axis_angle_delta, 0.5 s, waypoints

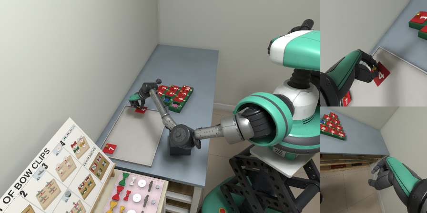R 364 -385 344, 0 0 -100, 100 -1 0, 10, tips 15 29 124, 15 65 126, 6 44 74, -10 40 66, -22 39 59. L 667 370 106, 0 -1 -100, -95 -32 0, 8, tips 15 -35 124, 24 -57 125, 6 -58 125, -10 -43 56, -22 -42 51. Base. Camera -202 826 928, 63 -44 -64, -58 -82 0

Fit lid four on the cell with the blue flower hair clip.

right position: 0.0 0.0 0.0; gripper: 1.1; thumb: 0.0 0.0 0.0; index: 0.0 0.0 0.0; middle: 0.0 0.0 0.0; ring: 0.0 0.0 -0.1; little: 0.0 0.0 -0.1
left position: 4.6 -18.7 -0.3; rotation: -0.03 -0.03 -1.00 5.5; gripper: 0.0; thumb: 0.1 -0.8 -0.2; index: -0.2 0.4 -0.2; middle: 0.0 0.5 -0.2; ring: 0.0 0.0 0.0; little: 0.0 0.0 0.0
